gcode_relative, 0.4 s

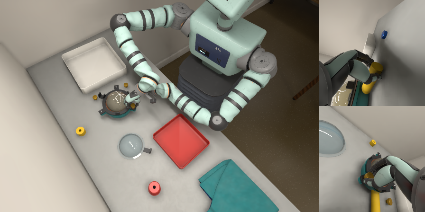R 530 -148 86, 0 0 -100, 80 -60 0, 17, tips 14 24 104, 17 54 105, 2 54 105. L 406 -214 21, 36 -38 -85, 17 92 -34, 25, tips 15 -19 104, 20 -56 105, 6 -57 105. Base. Camera 810 274 979, -36 -32 -88, -67 74 1

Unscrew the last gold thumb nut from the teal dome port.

T1 G91 G1 X-1.4 Y-0.2 Z-0.6 A0.2 B-0.1 C49.2 S2.5
T2 G91 G1 X-0.2 Y-0.4 Z0.0 A0.0 B0.0 C0.0 S10.5
